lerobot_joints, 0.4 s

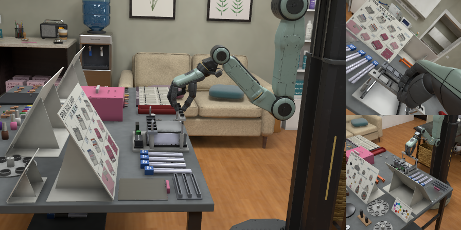R joints 0 -7 141 -3 -91 -2, 488 7 155, 11 -6 -99, 99 -1 12, 10, tips 21 42 148, 31 71 150, 8 70 148, -13 52 68. Torso joints 613. Base. Camera 677 1608 577, -10 -96 -27, -100 9 4
{"j1.pos": -0.2, "j2.pos": -7.0, "j3.pos": 141.2, "j4.pos": -3.0, "j5.pos": -90.6, "j6.pos": -1.6, "grip.pos": 8, "thumb_x.pos": 20.6, "thumb_y.pos": 41.7, "thumb_z.pos": 147.7, "index_x.pos": 30.6, "index_y.pos": 70.7, "index_z.pos": 150.0, "middle_x.pos": 7.6, "middle_y.pos": 70.0, "middle_z.pos": 148.5, "ring_x.pos": -13.5, "ring_y.pos": 52.2, "ring_z.pos": 67.7, "t1.pos": 613.5, "forward.pos": 0.0, "left.pos": 0.0, "turn_left.pos": 0.0}

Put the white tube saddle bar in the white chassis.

{"j1.pos": -0.2, "j2.pos": -7.5, "j3.pos": 140.9, "j4.pos": -2.9, "j5.pos": -89.7, "j6.pos": -1.6, "grip.pos": 0, "thumb_x.pos": 21.7, "thumb_y.pos": 49.0, "thumb_z.pos": 145.6, "index_x.pos": 29.5, "index_y.pos": 65.0, "index_z.pos": 148.1, "middle_x.pos": 7.6, "middle_y.pos": 68.5, "middle_z.pos": 147.7, "ring_x.pos": -13.5, "ring_y.pos": 52.3, "ring_z.pos": 67.7, "t1.pos": 613.5, "forward.pos": 0.0, "left.pos": 0.0, "turn_left.pos": 0.0}
